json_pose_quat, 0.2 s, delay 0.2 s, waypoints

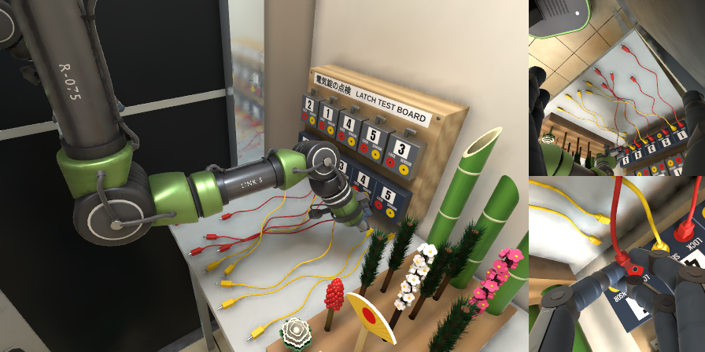R 240 -667 897, 47 -59 -66, 87 15 48, 0, tips 0 -1 143, 12 19 147, -12 -3 144. L 309 -91 1113, 8 -21 -97, 96 -26 14, 126, tips 0 75 145, 12 -74 147, -12 -74 147. Base. Camera -282 -404 1370, 83 -4 -56, -5 -100 0
{"right": {"position": [0.240, -0.667, 0.897], "rotation": [0.410, 0.649, 0.639, -0.044], "gripper": 0.000, "thumb": [0.000, -0.001, 0.143], "index": [0.012, 0.019, 0.147], "middle": [-0.012, -0.003, 0.144]}, "left": {"position": [0.309, -0.091, 1.113], "rotation": [0.110, 0.794, 0.597, -0.033], "gripper": 0.126, "thumb": [0.000, 0.075, 0.145], "index": [0.012, -0.074, 0.147], "middle": [-0.012, -0.074, 0.147]}, "base": [0.000, 0.000, 0.000]}

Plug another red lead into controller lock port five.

{"right": {"position": [0.250, -0.691, 0.898], "rotation": [0.398, 0.615, 0.681, -0.017], "thumb": [0.000, 0.010, 0.137], "index": [0.012, 0.002, 0.141], "middle": [-0.012, -0.008, 0.141]}}
